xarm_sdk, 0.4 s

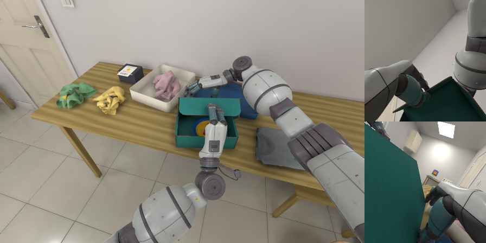R 845 -135 895, -9 42 -90, 5 91 41, 91, tips 18 2 153, 30 113 155, 6 113 154. L 659 -160 1005, 99 -11 2, 2 0 -100, 0, tips 22 -48 152, 30 -67 155, 6 -68 152. Base. Head -5 46. Camera 199 -6 1436, 70 -6 -72, -8 -100 0
right.set_servo_cartesian([844.8, -135.0, 894.6, 155.4, -5.6, 179.5])
right.set_gripper_position(649)
right.move_thumb(18.4, 1.8, 153.4)
right.move_index(29.8, 113.0, 154.7)
right.move_middle(5.6, 113.2, 154.4)
left.set_servo_cartesian([659.4, -159.9, 1004.9, -88.9, 0.0, -96.0])
left.set_gripper_position(0)
left.move_thumb(21.9, -48.4, 152.5)
left.move_index(30.0, -67.5, 154.6)
left.move_middle(5.7, -68.4, 152.1)
base.move(0.0, 0.0, 0.0)
head.move(-4.7, 45.7)

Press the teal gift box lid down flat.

right.set_servo_cartesian([844.4, -141.9, 899.2, 149.0, -2.8, 184.4])
right.set_gripper_position(635)
right.move_thumb(28.3, 3.8, 153.4)
right.move_index(29.9, 112.5, 154.1)
right.move_middle(5.7, 113.3, 154.4)
left.set_servo_cartesian([656.2, -159.9, 977.3, -97.7, 0.2, -96.6])
left.set_gripper_position(5)
left.move_thumb(21.9, -47.4, 152.5)
left.move_index(29.8, -67.9, 154.9)
left.move_middle(5.7, -69.6, 152.1)
base.move(0.1, 0.1, 0.0)
head.move(-4.5, 45.8)
